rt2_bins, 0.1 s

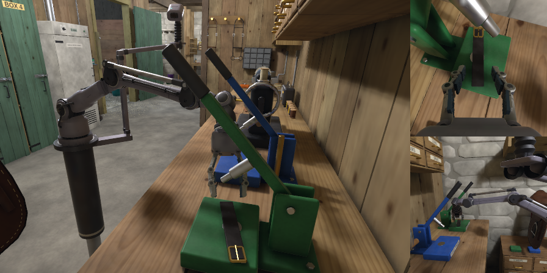R 695 277 98, 56 -32 -77, -50 -87 0, 57. Camera 1074 -31 409, -80 50 -34, 52 85 3

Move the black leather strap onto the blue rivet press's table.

0 131 127 123 128 128 128 124
